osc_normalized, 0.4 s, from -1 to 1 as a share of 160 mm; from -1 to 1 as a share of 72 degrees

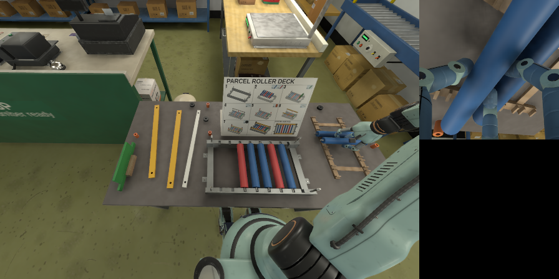R 394 -445 45, 20 -1 -98, 98 -3 20, 37, tips 0 -28 147, 21 14 146, -21 14 146. Base. Head 1 60. Camera 40 211 645, 50 1 -87, 2 -100 0

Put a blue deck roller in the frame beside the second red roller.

[-0.308, 0.239, 0.253, 0.005, -0.003, -0.104, 0.70, 0.000, 0.000, 0.000, 0.000, 0.000, 0.000, 0.000, 0.000, 0.000, 0.000, 0.000, 0.000, 0.000, 0.000]
